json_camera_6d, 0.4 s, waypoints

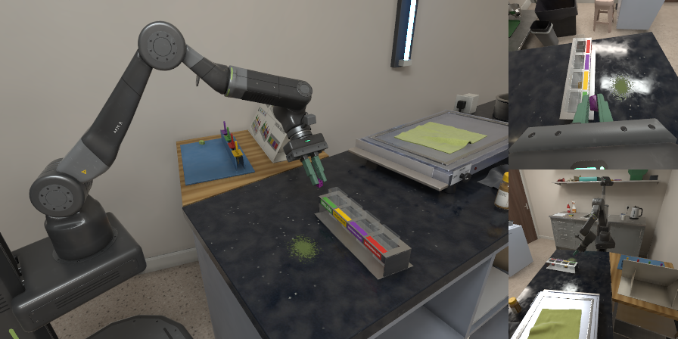R 175 27 863, 34 92 -20, -90 26 -36, 15. Base. Camera 1366, -8 -89 -45
{"arm": {"position": [0.175, 0.027, 0.863], "rotation": [0.277, -0.298, -0.914, -0.898, 0.257, -0.356], "gripper": 0.015}, "base": [0.000, 0.000, 0.000]}

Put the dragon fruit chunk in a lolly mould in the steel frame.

{"arm": {"position": [0.240, 0.051, 0.791], "rotation": [0.269, -0.301, -0.915, -0.900, 0.258, -0.350], "gripper": 0.012}, "base": [0.000, 0.000, 0.001]}
